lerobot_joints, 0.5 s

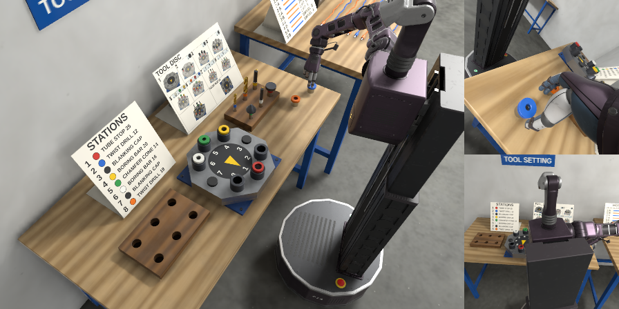R joints 37 83 -78 72 138 -67 -126, 290 -449 854, 0 0 -100, 0 100 0, 61, tips 13 2 105, 20 76 106, 6 76 105, -8 33 55, -18 33 50. Torso joints 737. Base. Camera 220 920 1997, 19 -58 -79, -95 -32 1
{"j1.pos": 37.3, "j2.pos": 82.8, "j3.pos": -78.2, "j4.pos": 71.7, "j5.pos": 137.6, "j6.pos": -66.6, "j7.pos": -126.3, "grip.pos": 76, "thumb_x.pos": 12.7, "thumb_y.pos": 2.1, "thumb_z.pos": 104.8, "index_x.pos": 20.0, "index_y.pos": 75.9, "index_z.pos": 105.7, "middle_x.pos": 5.6, "middle_y.pos": 76.4, "middle_z.pos": 105.2, "ring_x.pos": -8.4, "ring_y.pos": 33.4, "ring_z.pos": 55.3, "little_x.pos": -18.1, "little_y.pos": 32.9, "little_z.pos": 50.4, "t1.pos": 736.7, "forward.pos": 0.0, "left.pos": 0.0, "turn_left.pos": 0.0}

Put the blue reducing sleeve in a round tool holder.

{"j1.pos": 36.6, "j2.pos": 81.5, "j3.pos": -78.4, "j4.pos": 70.1, "j5.pos": 137.7, "j6.pos": -66.0, "j7.pos": -127.2, "grip.pos": 77, "thumb_x.pos": 12.6, "thumb_y.pos": 2.2, "thumb_z.pos": 104.8, "index_x.pos": 20.0, "index_y.pos": 76.1, "index_z.pos": 105.7, "middle_x.pos": 5.6, "middle_y.pos": 76.5, "middle_z.pos": 105.3, "ring_x.pos": -8.4, "ring_y.pos": 33.3, "ring_z.pos": 55.2, "little_x.pos": -17.9, "little_y.pos": 32.9, "little_z.pos": 50.5, "t1.pos": 736.7, "forward.pos": 0.0, "left.pos": 0.0, "turn_left.pos": 0.0}
